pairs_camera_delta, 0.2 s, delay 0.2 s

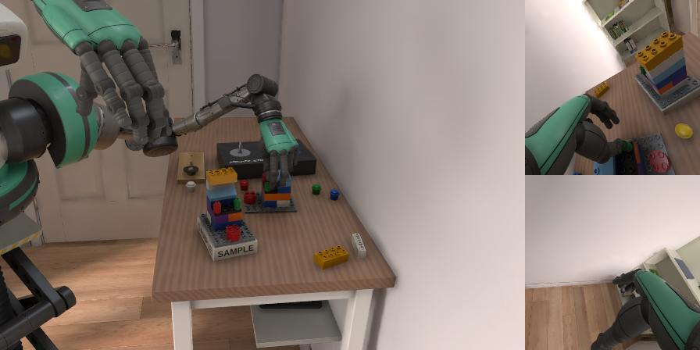R -156 -64 479, -4 90 43, 85 25 -46, 96, tips 15 -12 123, 21 106 124, 4 106 125, -13 107 122, -28 104 102. L 23 10 1030, -2 91 40, -39 -38 84, 24, tips 14 -28 124, 24 -67 126, 6 -67 125, -10 -40 66, -21 -39 59. Base. Camera 537, 4 -90 -43

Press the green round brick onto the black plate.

R: position x=+2 y=+0 z=+1 rotation rx=+0.0 ry=+0.0 rz=+0.1 | L: position x=+1 y=-3 z=-2 rotation rx=-0.5 ry=-0.1 rz=+0.3 grip=+4 thumb thumb_x=+2 thumb_y=+4 thumb_z=+1 index index_x=+0 index_y=+0 index_z=+0 middle middle_x=+0 middle_y=+0 middle_z=+0 ring ring_x=+0 ring_y=+0 ring_z=+0 little little_x=+0 little_y=+0 little_z=-1 | base forward=+0 left=+0 turn_left=+0.0
